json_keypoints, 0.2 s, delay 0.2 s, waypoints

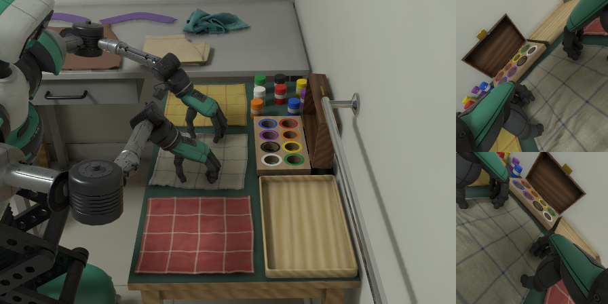R 517 50 15, 1 0 -100, 97 23 1, 50, tips 15 14 124, 21 79 125, 4 79 125, -12 80 122, -28 82 109. L 534 232 16, 2 -2 -100, -96 28 -2, 53, tips 15 -12 124, 21 -79 125, 4 -80 125, -12 -80 122, -27 -82 109. Base. Camera 614 -1098 898, -1 82 -58, 100 0 -2
{"right": {"points": [515.7, 50.6, 135.1, 483.2, 42.3, 14.7, 551.5, 58.6, 15.6], "thumb": [15.2, 13.8, 124.1], "index": [20.9, 78.8, 125.3], "middle": [4.1, 79.2, 125.2], "ring": [-12.3, 79.6, 121.7], "little": [-27.6, 81.8, 109.2]}, "left": {"points": [531.9, 233.8, 135.5, 499.1, 241.9, 14.8, 568.7, 221.2, 16.3], "thumb": [14.8, -11.8, 124.5], "index": [20.9, -79.1, 125.4], "middle": [4.2, -79.8, 124.9], "ring": [-12.2, -79.9, 121.6], "little": [-27.2, -81.6, 109.0]}, "base": [0.0, 0.0, 0.000]}

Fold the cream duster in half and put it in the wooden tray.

{"right": {"points": [518.1, 50.6, 132.7, 495.6, 44.9, 12.7, 540.6, 55.6, 12.7], "thumb": [15.2, 25.8, 124.1], "index": [20.9, 66.8, 125.3], "middle": [4.1, 67.2, 125.2], "ring": [-12.3, 67.5, 121.7], "little": [-27.6, 69.7, 109.2]}, "left": {"points": [533.2, 233.9, 132.3, 511.5, 238.6, 11.9, 558.3, 224.6, 12.8], "thumb": [14.8, -24.0, 124.5], "index": [20.9, -67.1, 125.4], "middle": [4.2, -68.8, 124.9], "ring": [-12.2, -67.0, 121.6], "little": [-27.2, -69.5, 109.0]}, "base": [0.4, 0.6, 0.000]}
